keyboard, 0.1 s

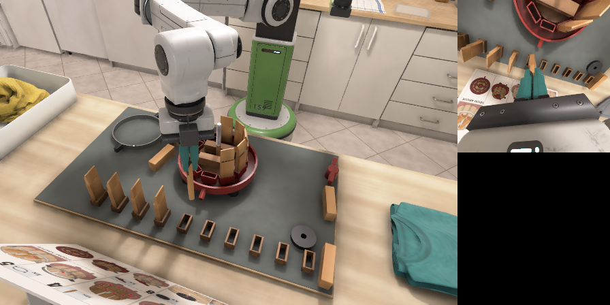R -60 424 412, 1 100 -6, 98 0 21, 7. Base. Camera 614, 3 69 72, 100 -5 0

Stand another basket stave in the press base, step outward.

> d4 w12 k1 q9 l1 x7
